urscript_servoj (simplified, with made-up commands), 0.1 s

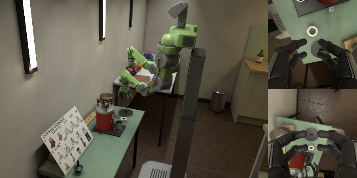R joints 28 -6 67 53 118 150 -102, 471 -406 1050, 0 0 -100, -98 -21 0, 20, tips 19 -18 131, 18 18 130, -18 18 130, -18 -18 130. L joints -40 5 36 58 140 122 -18, 430 -109 921, -2 -3 -100, 96 -29 -1, 26, tips 19 21 146, 18 -21 147, -18 -21 146, -18 21 146. Torso joints 845. Base. Camera -53 1595 1811, 21 -89 -40, -96 -26 7
right: servoj([0.4883, -0.1033, 1.1607, 0.9284, 2.0557, 2.6239, -1.7816])
right: rq_move(214)
right: set_thumb([0.019, -0.018, 0.131])
right: set_index([0.018, 0.018, 0.130])
right: set_middle([-0.018, 0.018, 0.130])
right: set_ring([-0.018, -0.018, 0.130])
left: servoj([-0.7026, 0.0905, 0.6313, 1.0044, 2.4444, 2.1241, -0.3161])
left: rq_move(203)
left: set_thumb([0.019, 0.021, 0.146])
left: set_index([0.018, -0.021, 0.147])
left: set_middle([-0.018, -0.021, 0.146])
left: set_ring([-0.018, 0.021, 0.146])
set_torso([0.845])
set_base([0.000, 0.000, 0.0000])

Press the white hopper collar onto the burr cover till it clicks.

right: servoj([0.4882, -0.1024, 1.1602, 0.9269, 2.0580, 2.6212, -1.7792])
left: servoj([-0.7026, 0.0924, 0.6264, 1.0071, 2.4446, 2.1238, -0.3160])
left: set_thumb([0.019, 0.020, 0.146])
left: set_middle([-0.018, -0.020, 0.146])
left: set_ring([-0.018, 0.020, 0.146])
set_torso([0.840])
